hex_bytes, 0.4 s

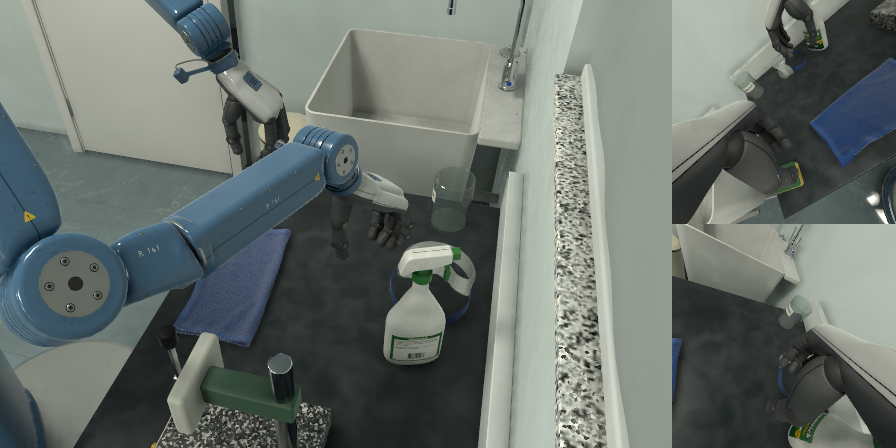R 46 812 844, -6 99 -10, 75 11 65, 65, tips 21 23 176, 30 110 178, 5 111 178, -18 110 173, -40 114 155. L -190 792 1115, -16 99 5, -95 -17 27, 36, tips 22 -38 177, 30 -95 178, 6 -95 178, -18 -95 173, -39 -98 155. Camera 1775, 0 67 74, 100 0 0

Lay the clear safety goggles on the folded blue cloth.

5FFC577ED80779247184D800800800800800800800800800800800800800800800801801800800800800BCC800800800800800800800800800800800800800800800
